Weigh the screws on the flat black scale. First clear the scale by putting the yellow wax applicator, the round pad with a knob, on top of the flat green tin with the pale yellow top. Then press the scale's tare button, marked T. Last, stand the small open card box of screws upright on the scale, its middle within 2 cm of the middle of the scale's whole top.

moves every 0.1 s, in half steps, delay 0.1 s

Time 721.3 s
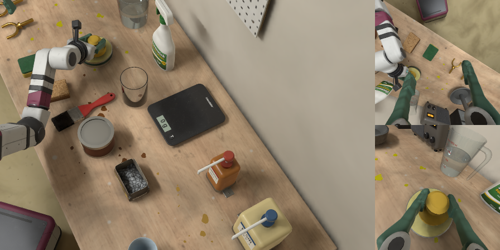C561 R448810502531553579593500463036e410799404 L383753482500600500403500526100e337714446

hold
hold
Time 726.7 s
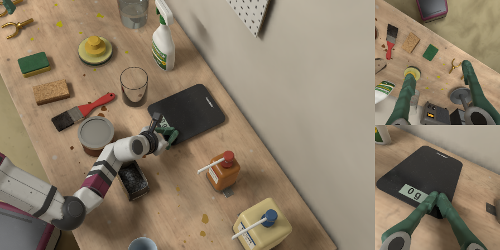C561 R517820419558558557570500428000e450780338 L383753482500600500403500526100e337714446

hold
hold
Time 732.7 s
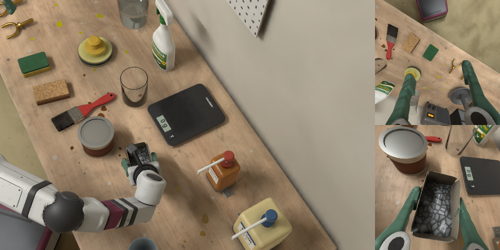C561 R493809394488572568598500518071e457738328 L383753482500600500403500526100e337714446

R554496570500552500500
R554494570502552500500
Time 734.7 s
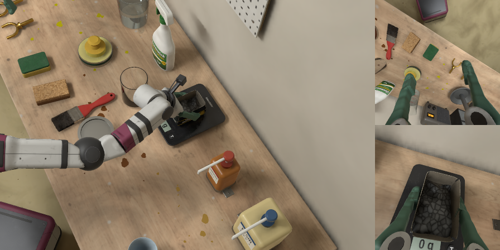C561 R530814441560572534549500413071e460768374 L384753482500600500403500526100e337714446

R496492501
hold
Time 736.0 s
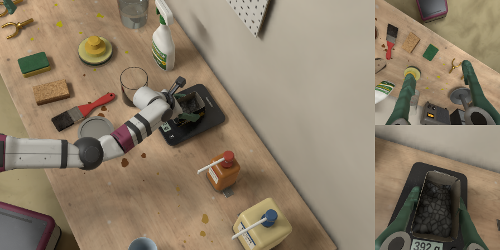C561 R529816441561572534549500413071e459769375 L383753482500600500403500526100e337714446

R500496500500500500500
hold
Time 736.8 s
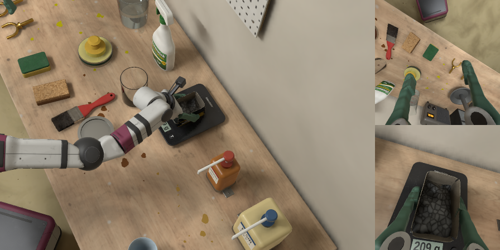C561 R529816441560572535549501413071e459769375 L383753482500600500403500526100e337714446

hold
R498498500500500500529
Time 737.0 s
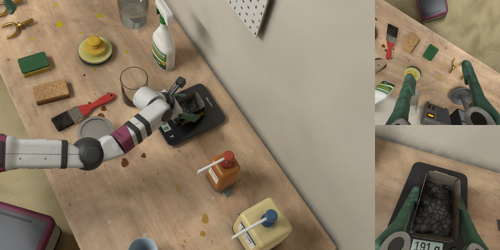C561 R529816441560572535549501413071e459769375 L384753482500600500403500526100e337714446

hold
hold
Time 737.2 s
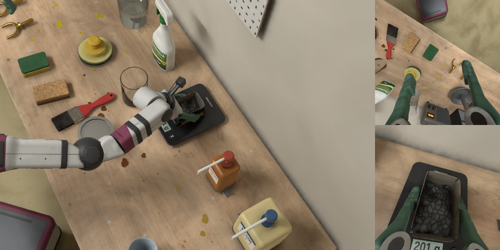C561 R529816441560572535549501413071e459769375 L383753482500600500403500526100e337714446

hold
hold
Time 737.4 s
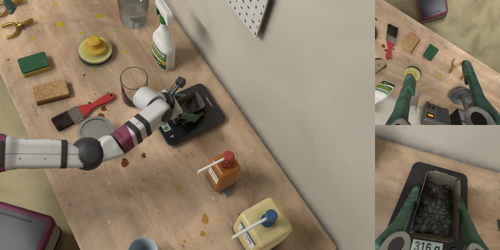C561 R529816441560572535549501413074e459769375 L383753482500600500403500526100e337714446

hold
hold
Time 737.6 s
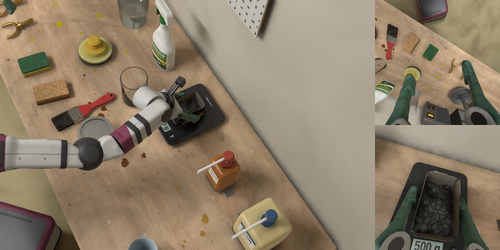C561 R529816441560572535549501413090e459769375 L383753482500600500403500526100e337714446

hold
R499498498
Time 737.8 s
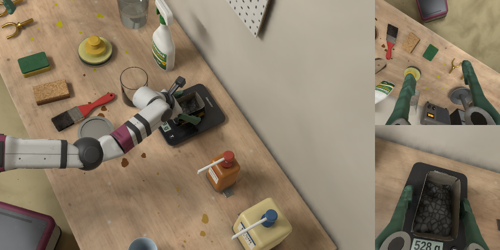C561 R529816441560572535549501413100e459769375 L383753482500600500403500526100e337714446

R489486493
R480470489498500500500
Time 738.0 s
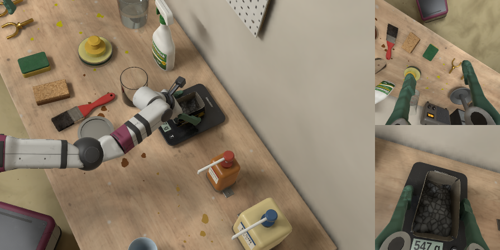C561 R529816441560572535549501413100e460769373 L383753482500600500403500526100e337714446

R470452482
R462438478500500500500
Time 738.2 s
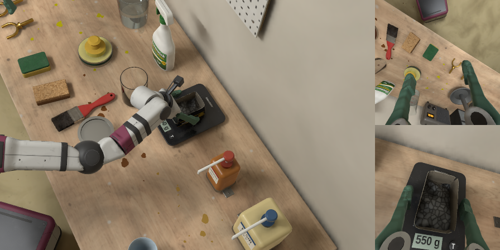C561 R526812439561572534549500413100e461767368 L383753482500600500403500526100e337714446

R457432475
R458436477
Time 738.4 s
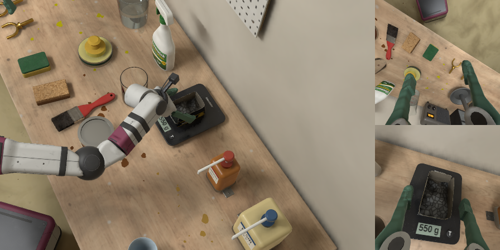C561 R522804437561571534549500413100e462762362 L383753482500600500403500526100e337714446

R466448481
R474462487
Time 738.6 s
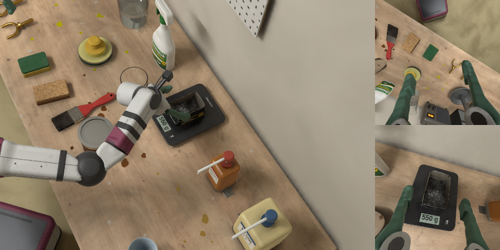C561 R517798434561571534549500413100e464757358 L383753482500600500403500526100e337714446

R485480494
R497494497
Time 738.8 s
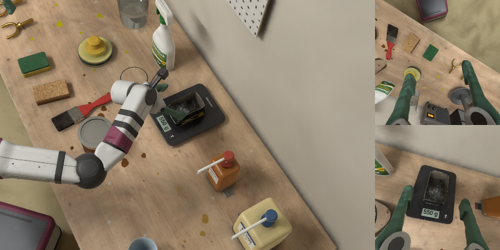C561 R515794433561571534549500413100e464754357 L383753482500600500403500526100e337714446

hold
hold
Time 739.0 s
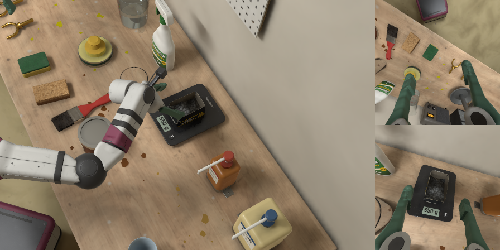C561 R515794433561572534549500413100e464754357 L383753482500600500403500526100e337714446

hold
hold
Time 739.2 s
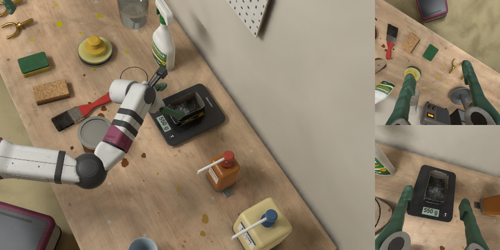C561 R515794433561572534549500413100e464754357 L383753482500600500403500526100e337714446

hold
R500500498
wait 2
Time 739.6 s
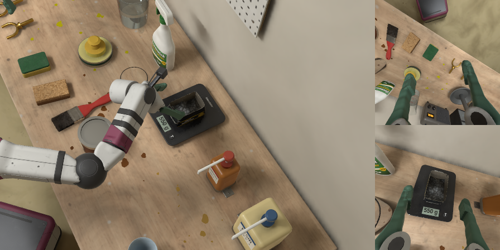C561 R515794433561572534549500413100e464754357 L383753482500600500403500526100e337714446

R500500500
hold
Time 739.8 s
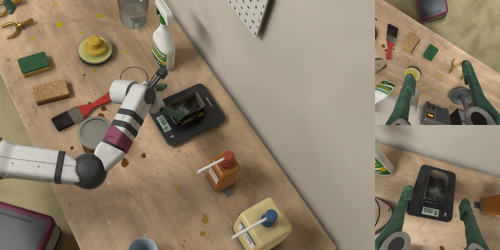C561 R515794433561572534549500413100e464754357 L383753482500600500403500526100e337714446

hold
hold
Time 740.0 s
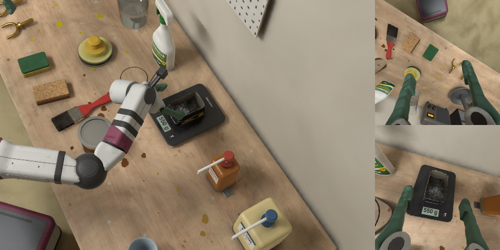C561 R515794433561572534549500413100e464754357 L383753482500600500403500526100e337714446

hold
hold
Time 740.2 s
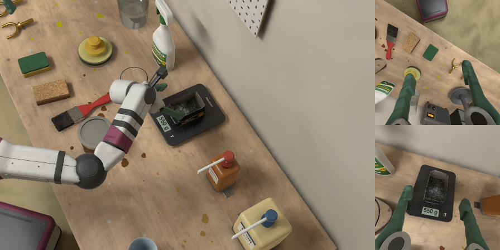C561 R515794433561572534549500413100e464754357 L383753482500600500403500526100e337714446

hold
hold
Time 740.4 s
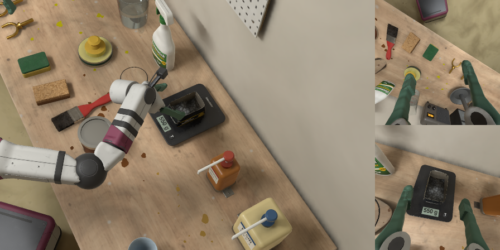C561 R515794433561572534549500413100e464754357 L383753482500600500403500526100e337714446

done
